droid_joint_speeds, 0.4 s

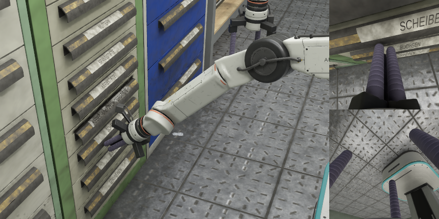R joints 145 -2 5 111 8 -39 17, 554 -197 287, 0 0 -100, 0 -100 0, 116. L joints 81 -12 -13 38 28 8 -15, 905 154 47, 77 0 -64, 0 -100 0, 8. Torso joints 389. Camera 280 1144 923, 34 -77 -54, -92 -40 0

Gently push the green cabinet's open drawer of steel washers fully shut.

[0.01, 0.00, 0.00, 0.01, 0.00, 0.00, 0.00, 0.00, 0.42, 0.09, 0.43, 0.79, -0.47, 0.34, -0.03, 0.58, 0.000]
